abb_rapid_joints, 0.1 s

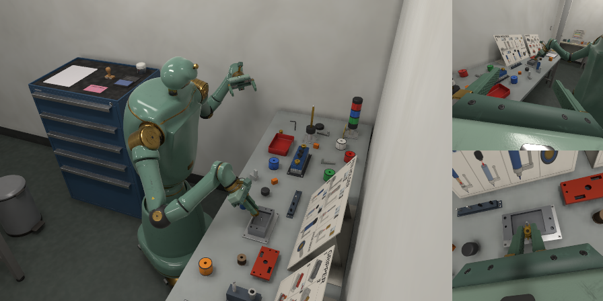R joints 47 40 -31 121 67 -112 -103, 574 -244 87, 64 2 -77, 3 -100 0, 15. L joints -3 33 71 125 -86 117 -85, 299 383 262, 53 -84 -9, -84 -52 -14, 110. Torso joints 230. Base. Camera 914 -1253 1157, -33 74 -59, 92 38 -4
T_ROB_R: MoveAbsJ [46.9,40.0,-31.0,120.9,67.1,-111.5,-102.9], vmax, fine, tool0;
T_ROB_R: g_MoveTo 14.8;
T_ROB_L: MoveAbsJ [-3.2,32.6,70.8,124.9,-86.4,117.2,-85.2], vmax, fine, tool0;
T_ROB_L: g_MoveTo 110.0;
Set_torso [229.9];
Set_base [0.0,0.0,0.0];

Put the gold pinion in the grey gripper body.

T_ROB_R: MoveAbsJ [48.8,38.3,-31.8,117.7,66.1,-110.8,-104.0], vmax, fine, tool0;
T_ROB_R: g_MoveTo 0.0;
